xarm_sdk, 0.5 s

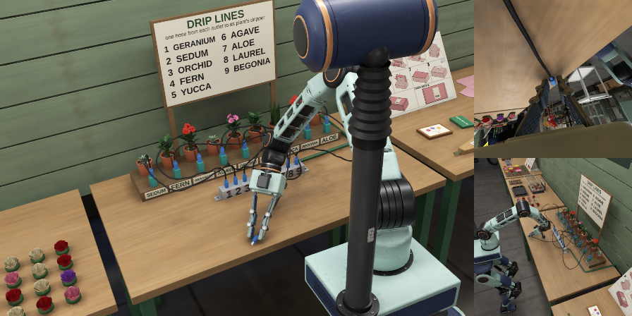R 383 172 25, -49 50 -71, -72 -70 1, 21. Base. Camera -688 583 984, 81 -28 -52, -37 -93 -8
arm.set_servo_cartesian([383.2, 172.4, 25.2, 179.5, 44.8, -46.3])
arm.set_gripper_position(132)
base.move(0.0, 0.0, 0.0)

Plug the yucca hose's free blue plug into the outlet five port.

arm.set_servo_cartesian([382.9, 172.2, 22.5, 179.5, 44.8, -46.3])
arm.set_gripper_position(2)
